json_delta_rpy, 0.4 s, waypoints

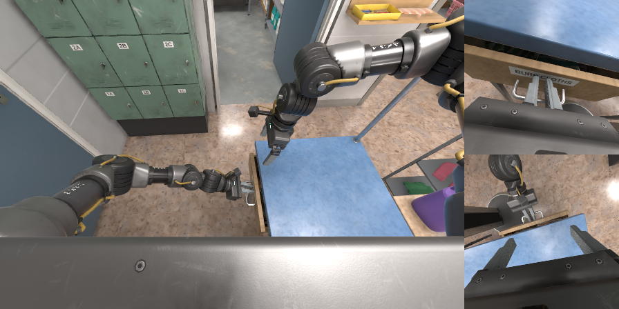R 456 -113 1052, 0 20 -98, 100 -2 0, 110. L 401 -83 800, 6 -82 -57, -100 -7 0, 14. Base. Head 0 58. Camera 119 1 1546, 53 0 -85, 0 -100 0

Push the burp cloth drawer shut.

{"right": {"position": {"x": 0.1, "y": -0.3, "z": -0.1}, "rotation": {"roll": 0.0, "pitch": -0.1, "yaw": 0.0}}, "left": {"position": {"x": 1.4, "y": -13.4, "z": 0.8}, "rotation": {"roll": -0.3, "pitch": -0.1, "yaw": 0.1}, "grip": 0.12}, "head": {"pan": 0.1, "tilt": 0.0}}
